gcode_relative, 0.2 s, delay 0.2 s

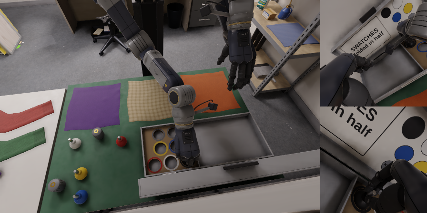R 667 63 59, 17 0 -99, 99 0 17, 4, tips 16 35 124, 24 53 126, 6 54 126, -10 43 56, -22 42 51. L 458 212 254, 0 0 -100, -100 0 0, 96, tips 15 12 123, 21 -106 124, 4 -106 125, -13 -107 122, -28 -104 102. Base. Camera 798 -57 638, -53 7 -84, 14 99 -1

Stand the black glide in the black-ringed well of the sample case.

T1 G91 G1 X0.0 Y0.0 Z0.0 A0.0 B0.0 C0.0 S21.2
T1 M100 (thumb) 0.0 -5.6 0.0
T1 M100 (index) 0.9 10.0 0.0
T1 M100 (middle) -0.6 9.2 0.0
T1 M100 (ring) -0.3 -0.4 1.9
T1 M100 (little) -0.4 -1.0 1.1
